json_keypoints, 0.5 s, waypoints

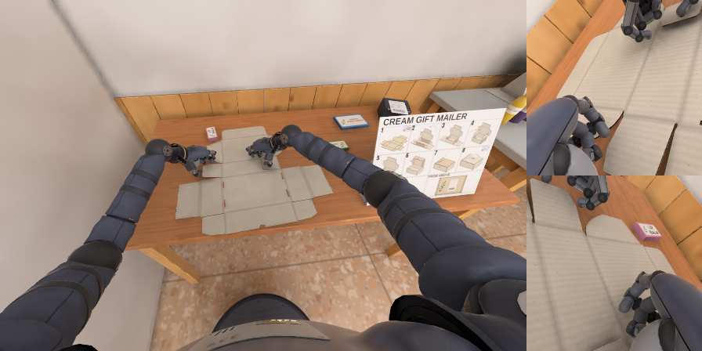R 670 -57 790, 7 7 -99, 65 75 10, 30, tips 15 16 107, 16 78 107, 6 43 75, -10 40 66, -21 39 59. L 653 158 797, 8 -7 -99, -75 66 -10, 31, tips 14 -15 108, 16 -78 108, 6 -43 75, -10 -40 66, -22 -39 59. Base. Head -7 51. Camera 122 -9 1369, 63 -8 -77, -12 -99 0
{"right": {"points": [661.4, -65.1, 909.7, 653.7, -75.6, 787.8, 686.4, -38.1, 792.8], "thumb": [15.4, 15.8, 106.9], "index": [16.1, 78.2, 107.3], "middle": [6.3, 43.4, 74.6], "ring": [-9.9, 40.4, 66.1], "little": [-21.5, 39.0, 59.5]}, "left": {"points": [643.5, 165.5, 916.2, 634.1, 174.2, 794.2, 671.9, 141.0, 799.4], "thumb": [14.3, -14.9, 107.5], "index": [15.9, -77.6, 107.7], "middle": [6.3, -43.3, 74.6], "ring": [-9.9, -40.3, 66.1], "little": [-21.5, -39.1, 59.4]}, "base": [0.0, 0.0, 0.000], "head": [-0.120, 0.888]}

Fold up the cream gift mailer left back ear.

{"right": {"points": [660.3, -63.6, 897.6, 651.3, -73.5, 775.6, 684.9, -35.2, 780.8], "thumb": [20.9, 13.9, 106.8], "index": [15.4, 77.7, 107.3], "middle": [6.3, 43.5, 74.7], "little": [-21.2, 39.0, 59.5]}, "left": {"points": [648.3, 135.1, 953.7, 639.2, 142.4, 831.9, 675.2, 111.2, 836.8], "thumb": [18.5, -18.0, 105.5], "index": [15.9, -78.0, 108.2], "middle": [6.3, -43.4, 74.7], "ring": [-10.0, -40.3, 65.8], "little": [-21.3, -39.1, 59.4]}}
